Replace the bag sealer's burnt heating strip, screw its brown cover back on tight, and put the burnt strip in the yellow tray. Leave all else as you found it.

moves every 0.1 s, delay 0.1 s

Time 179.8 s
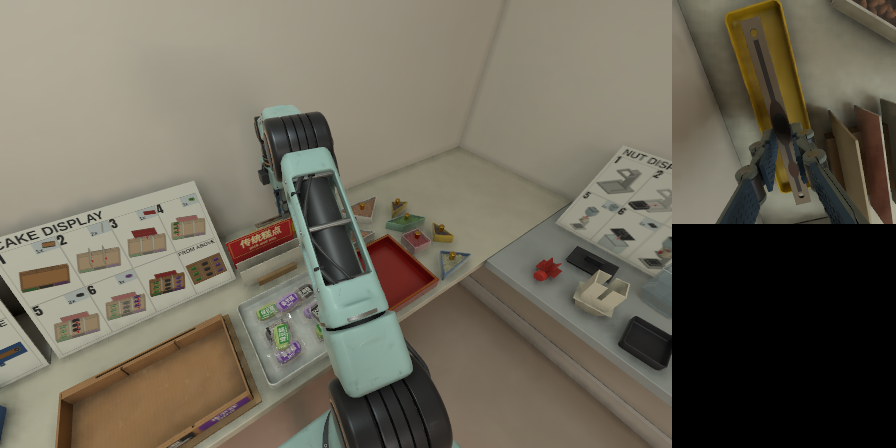C542 R458647425500600500555500416019e487548347

R501514500
hold
hold
hold
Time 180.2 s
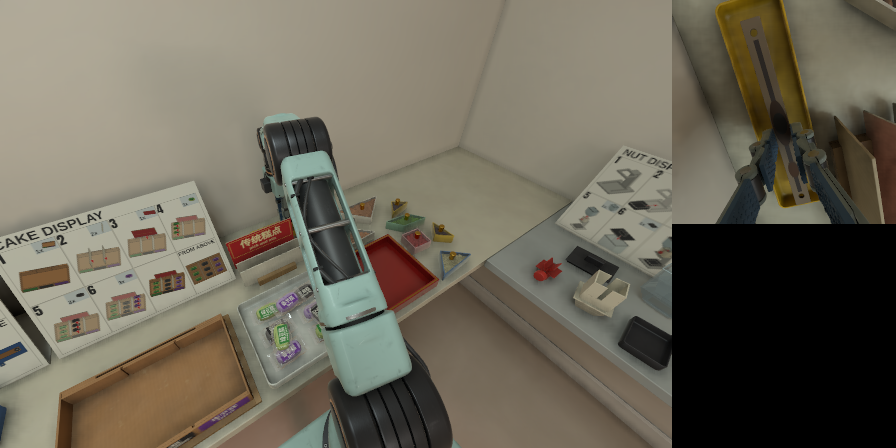C542 R458652425500600500555500416019e487550348

hold
R500508500
R500516501
R500522501
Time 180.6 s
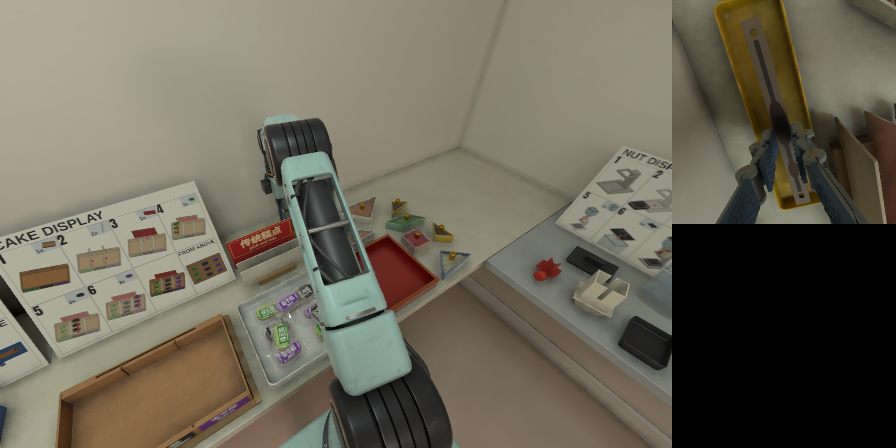C542 R458655425500600500555500416019e487551348

R500523501e501512507
R500517501
R500508501
hold
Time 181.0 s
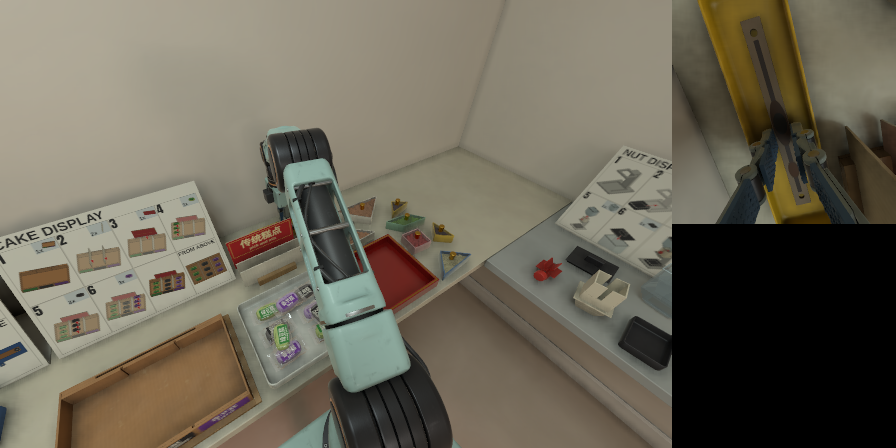C542 R458662425500600500554500416019e487556351

hold
R500502500500500500510
hold
R500502500
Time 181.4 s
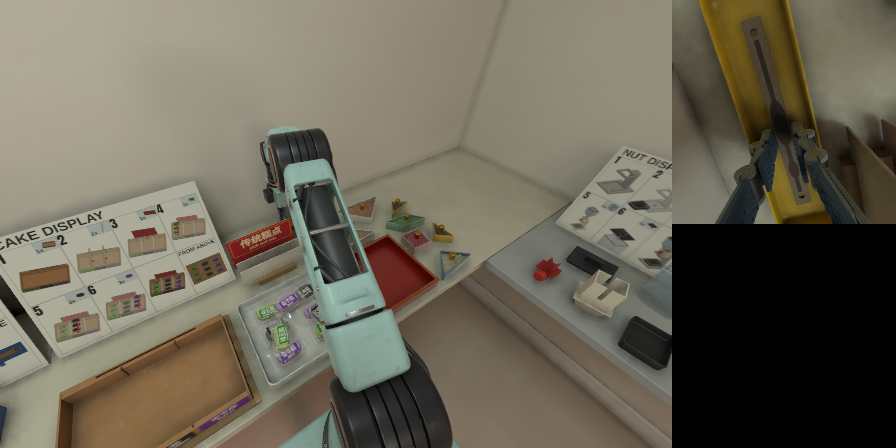C542 R458662426500600500554500416025e487556351

hold
R500499500
R500494500
R500483500
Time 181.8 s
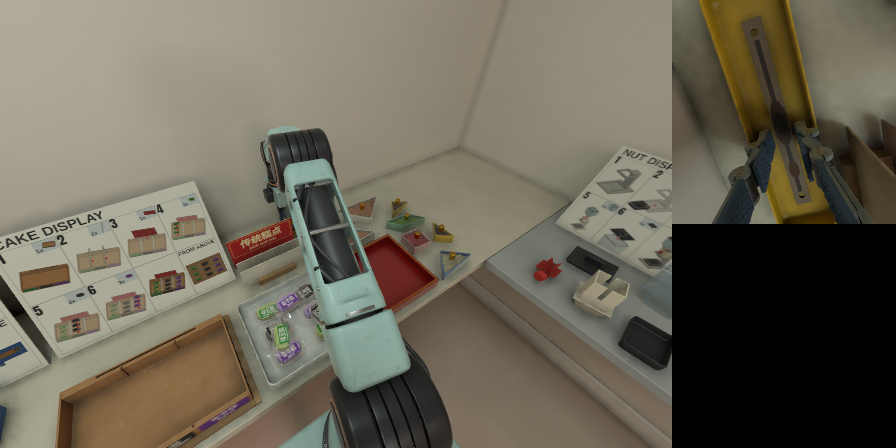C542 R458662426500600500554500416029e487556351

R500470499
R500458499
R499447500
R500440500
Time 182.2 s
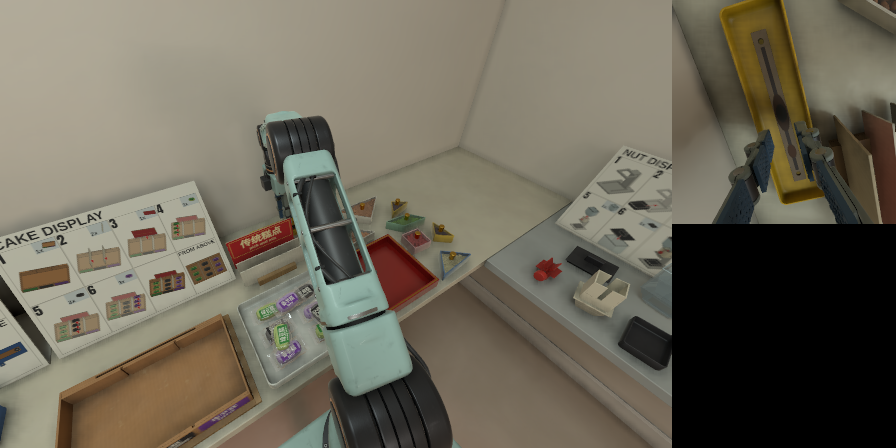C542 R458648426500600500554501416029e488550348

R500439499
R504441491500500500540
R511448478499500499540
R519459464499500499540
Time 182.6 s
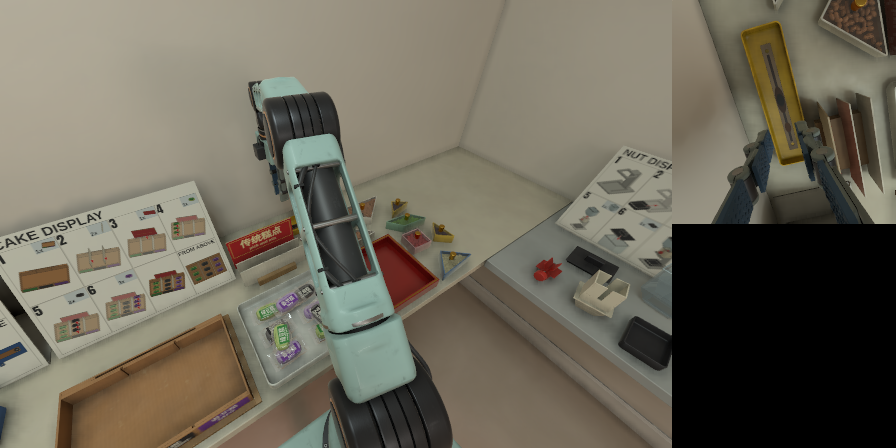C542 R459622423500600501555501416035e490540342

R524472453499500500540
R525483450
R522488457
R517491467
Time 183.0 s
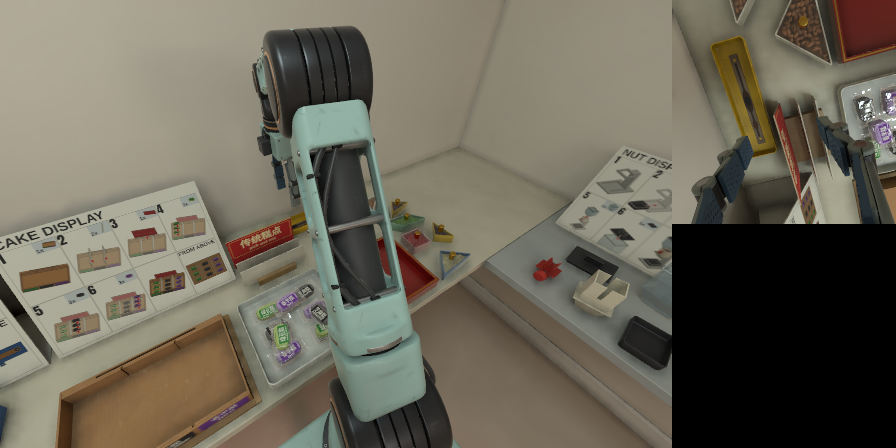C542 R470610402500600501555501416080e498517321

R511494477
R506497486
hold
hold
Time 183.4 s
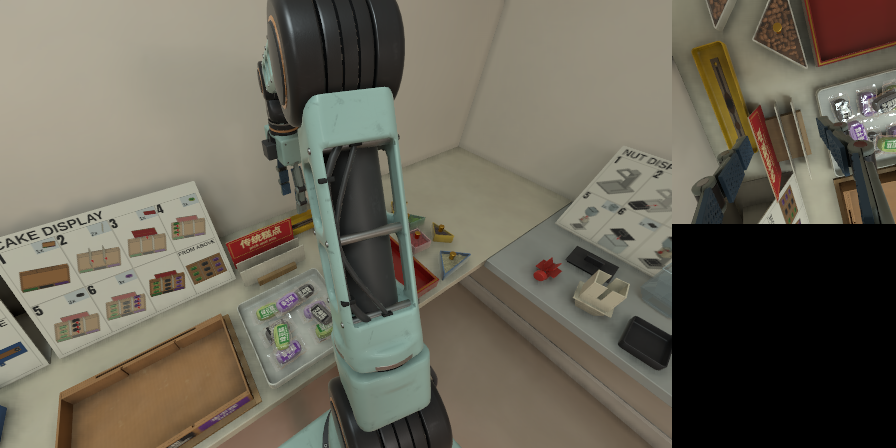C542 R474608395500600500555500416080e501513315

R500501501
hold
hold
hold
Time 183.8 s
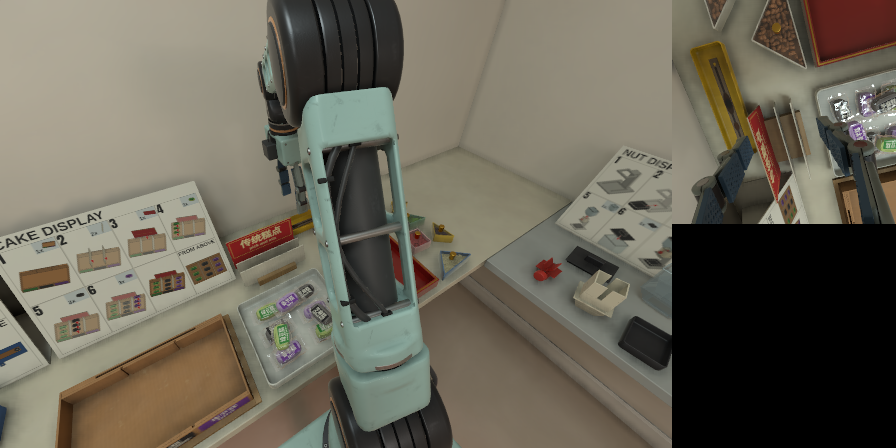C542 R474608395500600500555500416080e501513315

hold
hold
hold
hold
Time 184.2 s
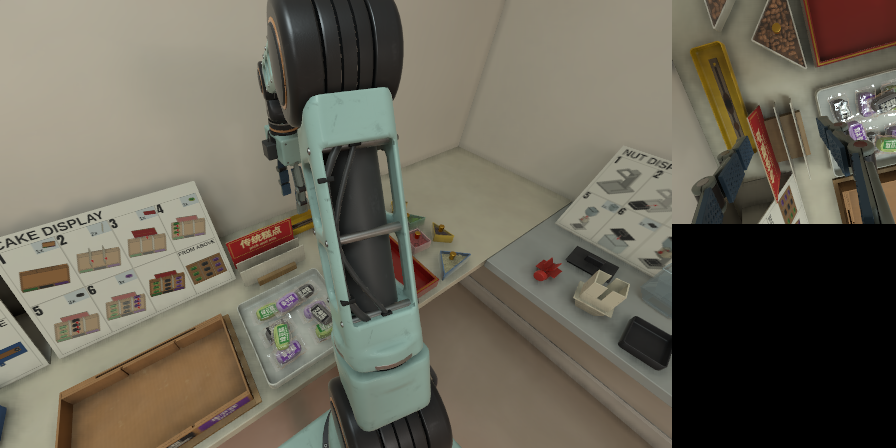C542 R474608395500600500555500416080e501513315

hold
hold
hold
hold
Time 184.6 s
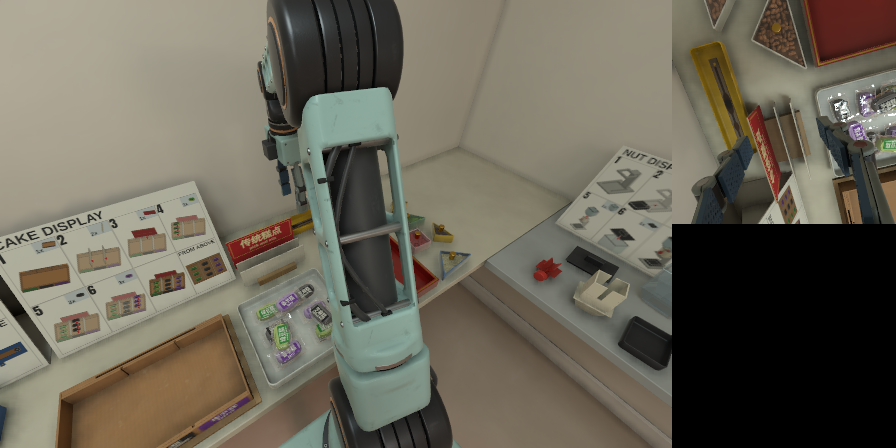C542 R474608395500600500555500416080e501513315

done
